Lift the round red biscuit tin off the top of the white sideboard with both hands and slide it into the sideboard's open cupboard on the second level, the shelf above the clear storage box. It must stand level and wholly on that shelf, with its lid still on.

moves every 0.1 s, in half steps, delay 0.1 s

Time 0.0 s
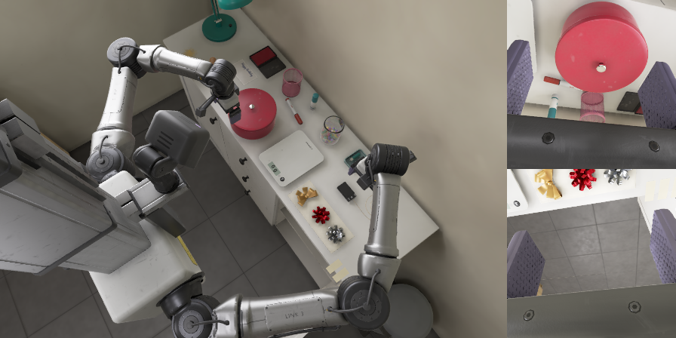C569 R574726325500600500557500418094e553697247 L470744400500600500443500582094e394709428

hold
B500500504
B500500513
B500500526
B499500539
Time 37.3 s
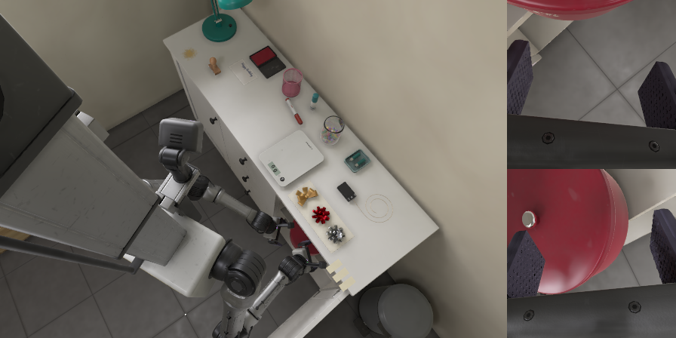C569 R552868295561568541526532409094e468830219 L521887319549586485473499404094e428826360

R445524492486474483500 L490492488500510500500
R453528496489472485500 L490492488500510500500
R458532501489470485500 L488492489500512500500
R468536504491468486500 L488492489500512500500
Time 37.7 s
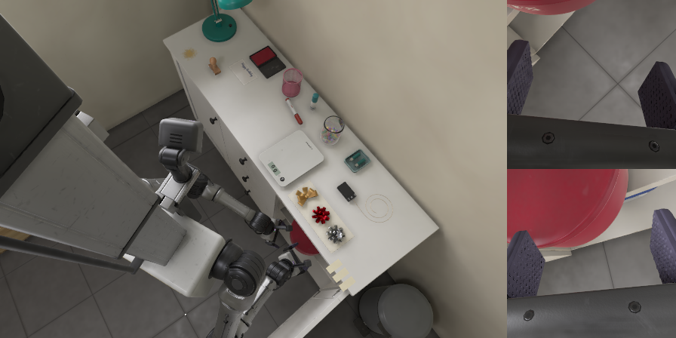C569 R540873293560565547548518414094e461823212 L518885316547586482465499406094e427825362

R476540510493468485500 L488492489500512500500
R487542512495468485500 L488492489500514500500
R495542518499470484500 L486494490500514500500
R509542522503474482500 L485496492500514500500
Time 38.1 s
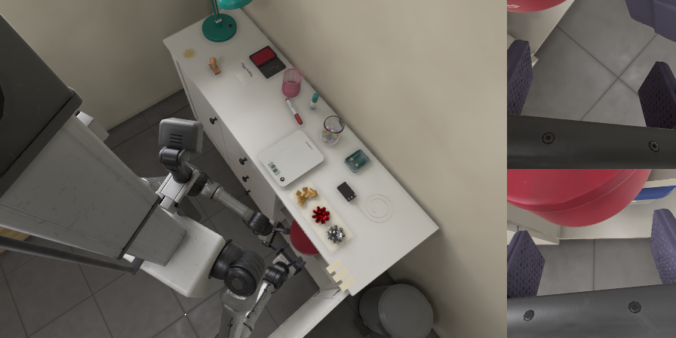C569 R535882295555560558568507427094e465821208 L516883314545586477456499410094e427824365

R521540527505482482500 L485494492498512501500
R532532530504490486500 L491496497500508500500
R538524532 L496498499
R541512535 L500500500500502500500
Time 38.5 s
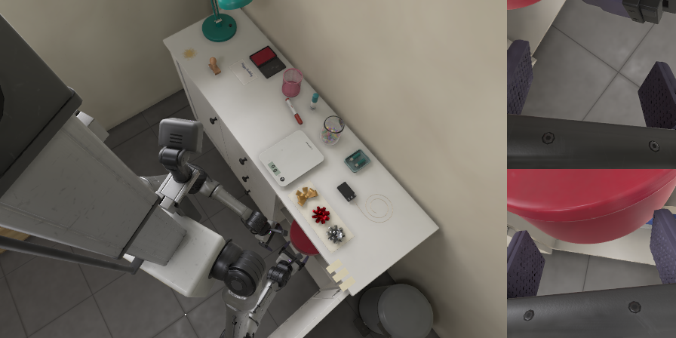C569 R540890302554552566577501436094e472826212 L513883313544586474450499414094e426823367

R542504539
R546500546
R547498548
R546498544
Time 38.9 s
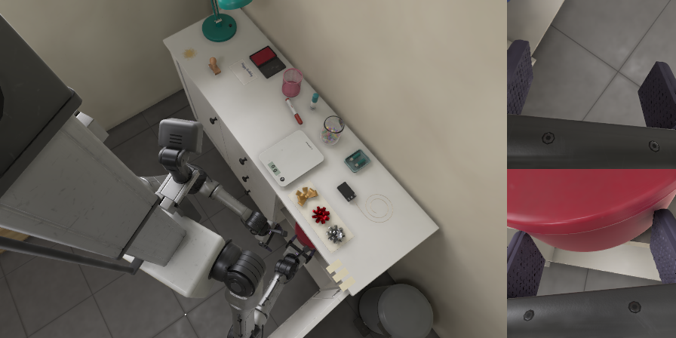C569 R549891310554552566577501436094e481831218 L513883312543586473449499414094e426823367

R542498541
R539500538
R531498532
R509496514
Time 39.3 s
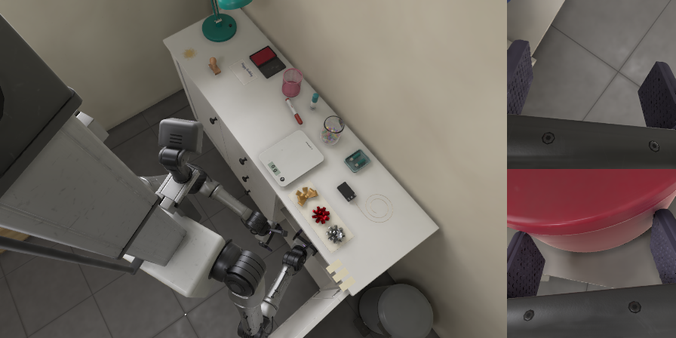C569 R557891318554552566577501436094e490834224 L513883312543586473449499414094e426823367

R482494489
R452494467 L497500499
R430492453
R430490453
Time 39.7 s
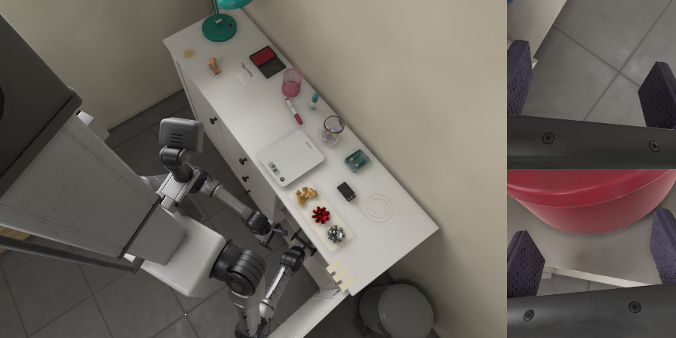C569 R552890315554552566577501436094e487834223 L513882313543586473449499414094e426823367

R442490462
R462492474
R479494486
R490496495
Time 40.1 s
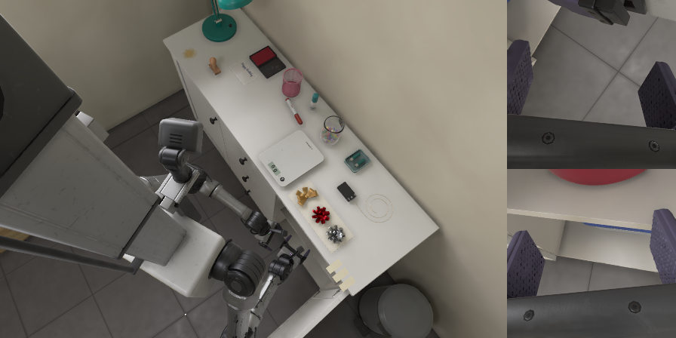C569 R541888307554553566577501436094e474829216 L513883313543586473449499414094e426823367

hold
hold
hold
hold
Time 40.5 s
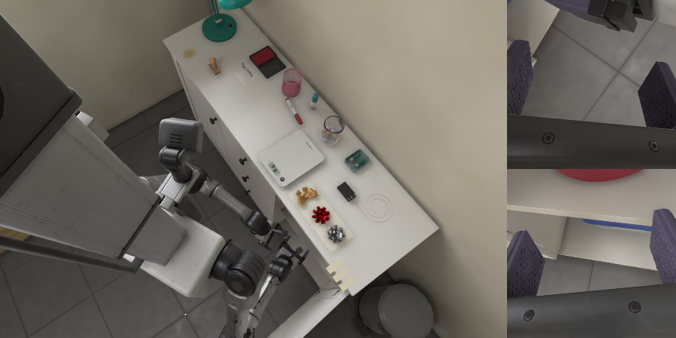C569 R540887307554552566577501436094e473828215 L513883313543586473449499414094e426823367

hold
hold
hold
hold
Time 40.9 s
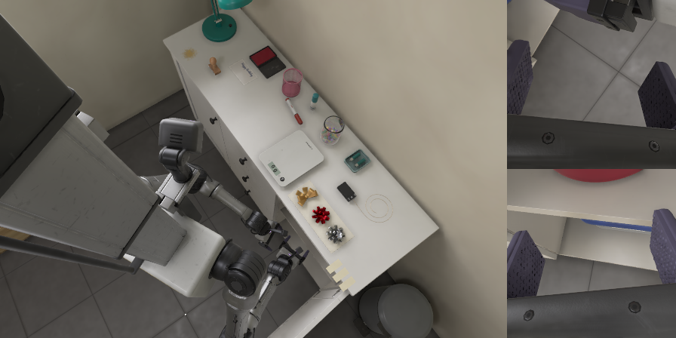C569 R540887307554552566577501436094e473828215 L513883313543586473449499414094e426823367

hold
hold
hold
hold
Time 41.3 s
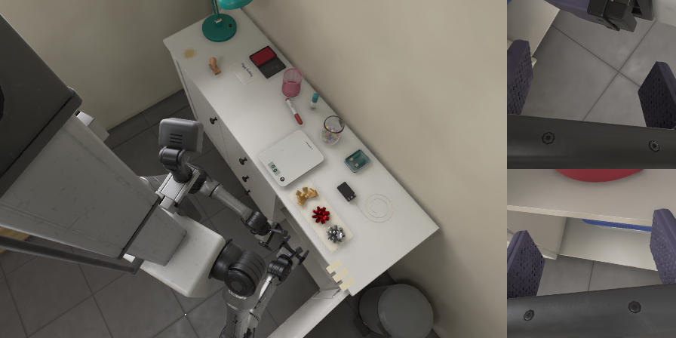C569 R540887307554552566577501436094e473828215 L513883313543586473449499414094e426823367

done
